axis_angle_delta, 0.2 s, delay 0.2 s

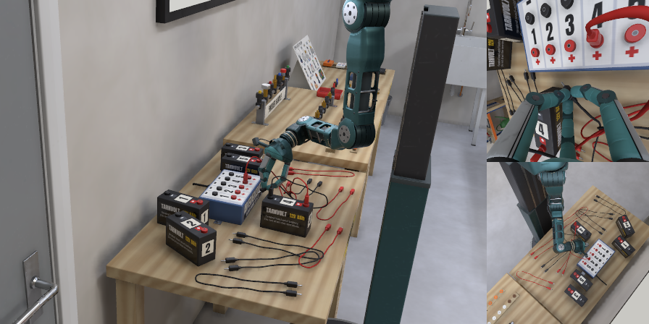R 321 -4 98, 22 44 -87, -55 -68 -48, 5, tips 0 -5 150, 12 7 151, -12 7 151. Base. Camera -56 1632 888, 25 -89 -39, -95 -30 6

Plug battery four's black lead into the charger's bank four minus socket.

position: 6.8 -1.1 6.5; rotation: -0.72 0.17 0.67 18.1; gripper: 0.0; thumb: 0.0 0.2 -0.1; index: -1.8 -0.5 -1.0; middle: 1.8 -0.5 -1.0
base: 0.0 0.0 0.0
